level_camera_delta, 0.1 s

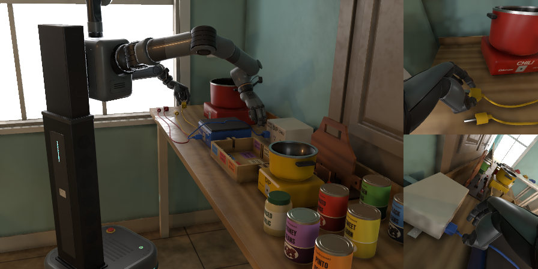R 248 480 1666, 17 99 4, 29 -1 -96, 31, tips 16 23 123, 26 71 125, 6 71 124, -13 40 67. L -95 512 2148, 19 82 -54, -88 -11 -47, 7, tips 12 -30 122, 25 -64 124, 6 -44 64, -13 -41 57. Base. Camera 574, 0 31 95, 100 -1 0

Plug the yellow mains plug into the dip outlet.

R498497505501499501502t500498500i500500500m500502500r500500499 L500498494498501498493t512466485i497533482m500499499r500498499 B500500500
